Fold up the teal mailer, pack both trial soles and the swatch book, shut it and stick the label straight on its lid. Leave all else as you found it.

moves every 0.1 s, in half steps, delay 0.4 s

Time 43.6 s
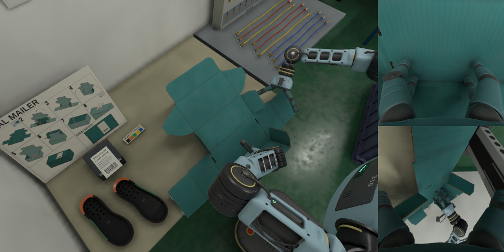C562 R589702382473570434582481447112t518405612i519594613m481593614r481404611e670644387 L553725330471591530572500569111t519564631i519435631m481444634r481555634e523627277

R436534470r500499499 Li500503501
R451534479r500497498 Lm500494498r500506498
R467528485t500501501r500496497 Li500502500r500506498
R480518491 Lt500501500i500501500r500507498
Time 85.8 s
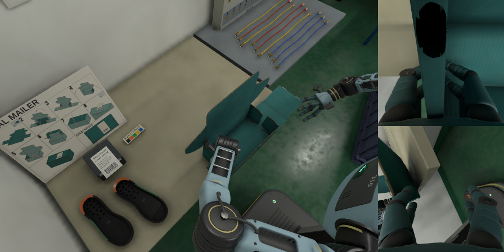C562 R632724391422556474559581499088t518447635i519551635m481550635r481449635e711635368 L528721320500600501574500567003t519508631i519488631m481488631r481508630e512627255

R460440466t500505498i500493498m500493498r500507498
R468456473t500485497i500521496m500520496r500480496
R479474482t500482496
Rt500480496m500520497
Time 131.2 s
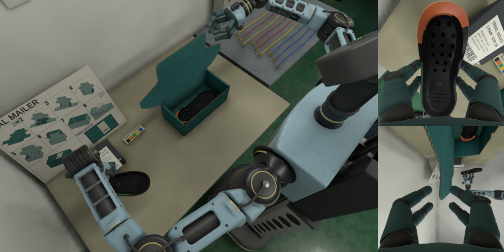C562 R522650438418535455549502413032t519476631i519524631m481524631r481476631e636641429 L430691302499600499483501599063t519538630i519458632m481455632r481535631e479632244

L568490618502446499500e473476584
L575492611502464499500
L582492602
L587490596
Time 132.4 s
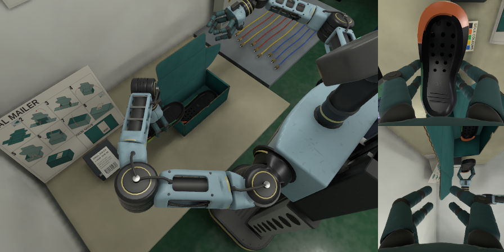C562 R522650438418535455549502413032t519476631i519524631m481524631r481476631e636641429 L467687356499600499430500572063t519538630i519458632m481455632r481535631e470623282

L589490591
L589490591
L586496587
L575522573
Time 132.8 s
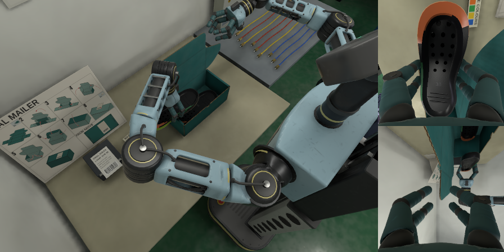C562 R522650438418535455549502413032t519476631i519524631m481524631r481476631e636641429 L480686370500600499430500571063t519538630i519458632m481455632r481535631e472621294

L557552556
L533580533t500487499i500521497m500520498r500478496
L513596513
L503602501
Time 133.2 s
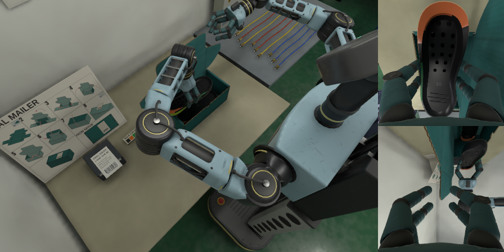C562 R523650438418535455549502413032t519476631i519524631m481524631r481476631e636641429 L496685387500600499430501572063t519538630i519458632m481455632r481535631e480621315

L500602496
L500582496
L500560496
L498538497
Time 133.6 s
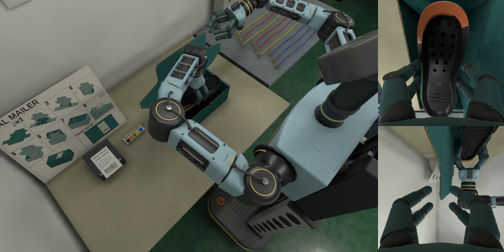C562 R523650438418535455549502413032t519476631i519524631m481524631r481476631e636641429 L502697393500600499430501572063t519538630i519458631m481455632r481535631e483628321

L500528496
hold
hold
hold
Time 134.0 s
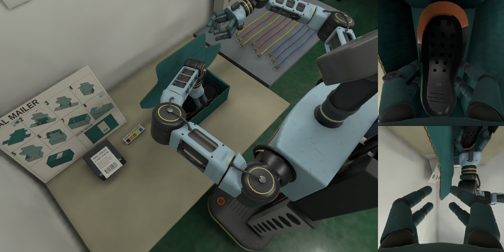C562 R523650438418535455549502413032t519476631i519524631m481524631r481476631e636641429 L502711393500600499430501572063t519538630i519458631m481455631r481534631e484634322

hold
hold
hold
L497502495
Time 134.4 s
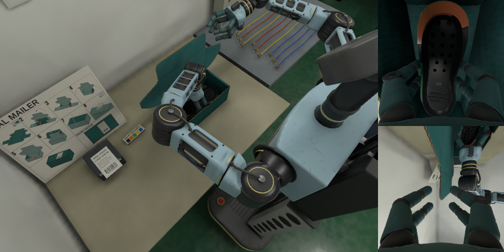C562 R523650438418535455549502413032t519476631i519524631m481524631r481476631e636641429 L502714393500600499430500572063t519538630i519458631m481455631r481534631e484635323

hold
hold
L498500494
hold
L500500496
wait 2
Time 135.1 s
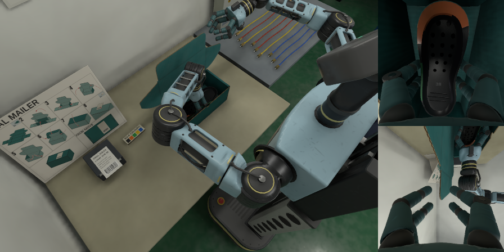C562 R523650438418535455549502413032t519476631i519524631m481524631r481476631e636641429 L502714393500600499430500572063t519538630i519458631m481455631r481534631e484635322

L499502498
L499504498
hold
Lt500492500i500514499m500513500r500486498
Lt500498500i500503500m500503500r500497500
Lt500502500i500498500m500498500r500502500
Lt500504500i500497500m500497500r500504500
Lt500505500i500496500m500496500r500504500
Lr500503500
Lr500502500
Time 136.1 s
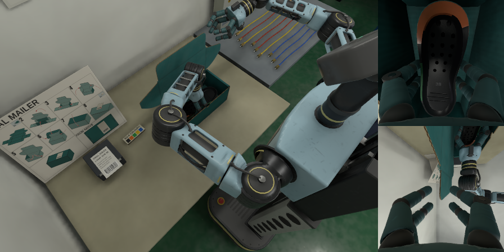C562 R523650438418535455549502413032t519476631i519524631m481524631r481476631e636641429 L502714393499600500430500572065t519539631i519457631m481454631r481535631e484635322

hold
Lm500503500
Lm500506500
L501496497i500503500m500506500
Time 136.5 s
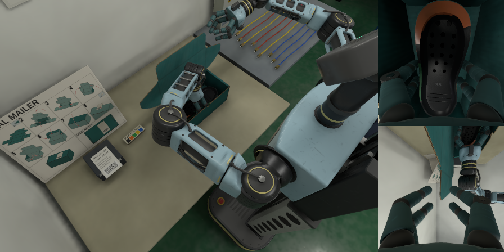C562 R523650438418535455549502413032t519476631i519524631m481524631r481476631e636641429 L502714393500600500430500572073t519543630i519453631m481450631r481539631e484635322

L501482497m500506500
Re494500502 L501464494t500499500m500506500e499476498
L503440493m500506500
L505422492m500506500
L506408491m500506500r500498500
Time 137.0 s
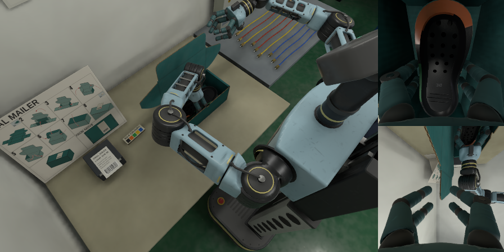C562 R523650438418535455549502413032t519476631i519524631m481524631r481476631e636641429 L502714393500600500430500572074t519544630i519453631m481452631r481541631e484635322

L500404486m500507501
L482400469t500498500
L459410448m500507501r500497500
L434436419
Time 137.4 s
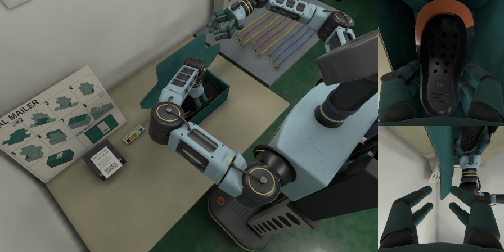C562 R523650438418535455549502413032t519476631i519524631m481524631r481476631e636640429 L502705392500600500430500572073t519545630i519455631m481454631r481542631e483630321

L413468397t500498501i500505500m500501500r500499500
L402490383m500499500
L398500377498498501500i500505500
L399504375498496501500t500494500i500506500m500507500r500492500
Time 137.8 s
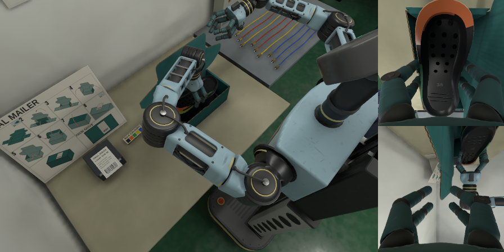C562 R523650438418535455549502413032t519476631i519524631m481524631r481476631e636640429 L497688385500600500430500572073t519545630i519455631m481454632r481542631e478621311

L400504376498494501500t500488499i500516499m500518499r500483498e483506373
L400504376t500482498i500525497m500527497r500474496
L397506383497494499500i500526497m500527497
L390512397
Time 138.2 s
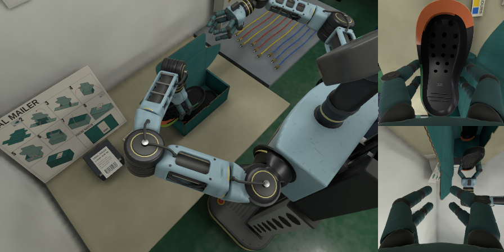C562 R522650438418535455549502413032t519476631i519524631m481524631r481476631e636641429 L481687366500600500430499571071t519544631i519456631m481453631r481541631e471621290

L381524429497494499500
L382538485
L387550539498496501500
L398556579499496503500
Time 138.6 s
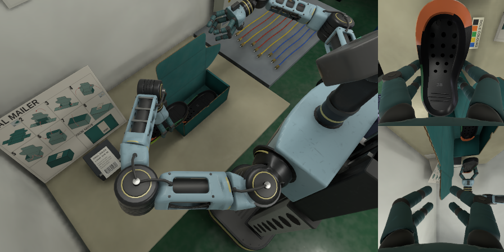C562 R522649438418535455549502413032t519476631i519524631m481524631r481476631e636641429 L464687347500600500428500569065t519541630i519459631m481457631r481538631e470624271

L412554589
L432544576502496503500
L452532554
L474518531
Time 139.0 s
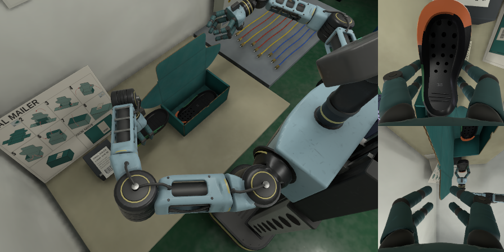C562 R522650438418535455549502413032t519476631i519524631m481524631r481476631e636641429 L445695349501600499426501567063t519540630i519460631m481458631r481537631e469627278

hold
hold
L500502500
hold
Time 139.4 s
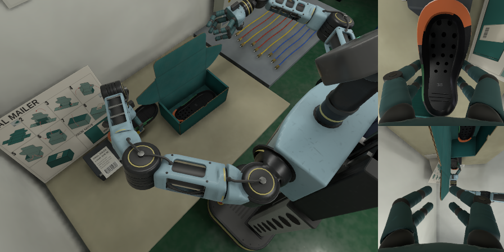C562 R522650438418535455549502413032t519476631i519524631m481524631r481476631e636641429 L435701360501600500425501566063t519540630i519460631m481458631r481537631e470631293

hold
hold
hold
L510498489e498494497
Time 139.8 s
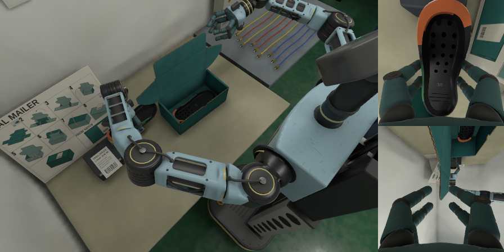C562 R522650438418535455549502413032t519476631i519524631m481524631r481476631e636641429 L435701361500600500425500566063t519540630i519460631m481458631r481537631e470631294

L518498479e496490479
L533498462e492488458
L543496449e492490439
L551494439e494488428
L555486437
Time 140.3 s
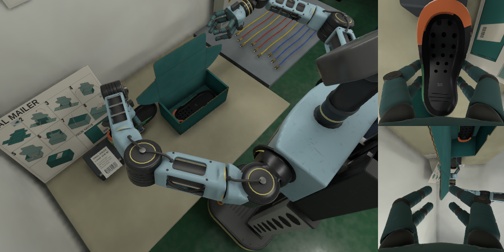C562 R522650438418535455549502413032t519476631i519524631m481524631r481476631e636641429 L436701360500600500425500566063t519540630i519460631m481458631r481537631e470631292

L550468444
L543446456
L533430467
L530424481
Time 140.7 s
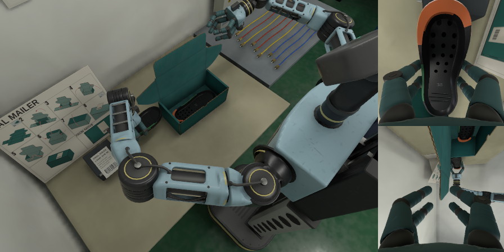C562 R522650438418535455549502413032t519476631i519524631m481524631r481476631e636641429 L442701352499600500425499566063t519540630i519460631m481458631r481537631e469629284

L545438514499504498500
L564458552499508498500
L581478579499514498500
L589486591499514498500e502482584
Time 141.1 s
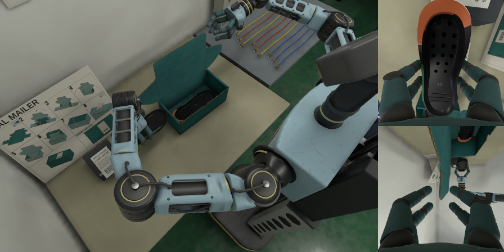C562 R522650438418535455549502413032t519476631i519524631m481524631r481476631e636641429 L449691345499600501425499566063t519540630i519460631m481458631r481537631e470625271

L593490590500516500500
L595492589500514500500
L594492587500512500500
L594494587502510499500
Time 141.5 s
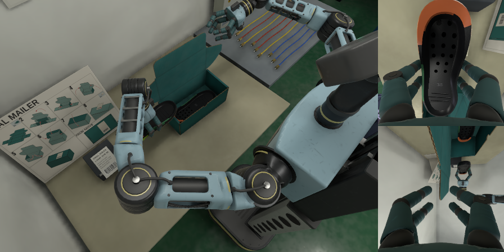C562 R522650438418535455549502413032t519476631i519524631m481524631r481476631e636641429 L461686356500600500429500570063t519540630i519460631m481458631r481537631e470623280

L592494588502506499500
L594496587
L594496587
L590502585
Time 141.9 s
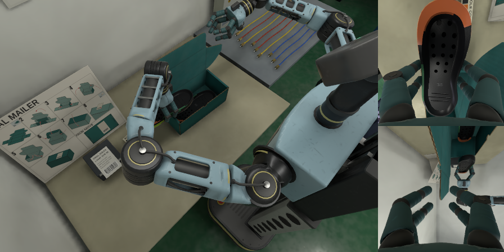C562 R522650438418535455549502413032t519476631i519524631m481524631r481476631e636641429 L476685371499600499434500575063t519540630i519460631m481458631r481537631e472620295

L577526572e544510584
L562554556
L537582531
L516598514
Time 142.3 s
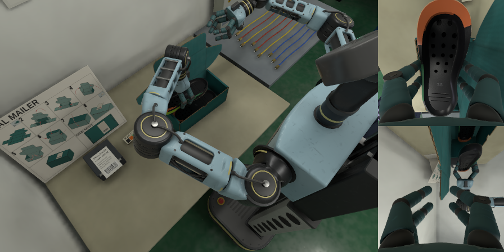C562 R523650438418535455549502413032t519476631i519524631m481524631r481476631e636641429 L491684386500600499435500576063t519540630i519460631m481458631r481537631e478620311

L503606501
L498606497
L500586496
L500562496
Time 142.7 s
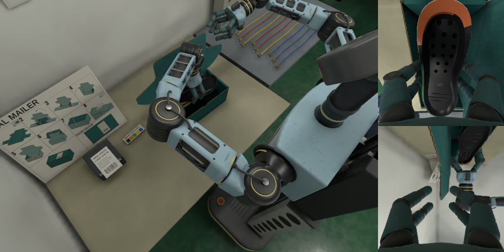C562 R523650438418535455549502413032t519476631i519524631m481524631r481476631e636641429 L500696394500600499435501576063t519540630i519460631m481458631r481537631e483625321

L500540496
L500526496
L498516497
hold
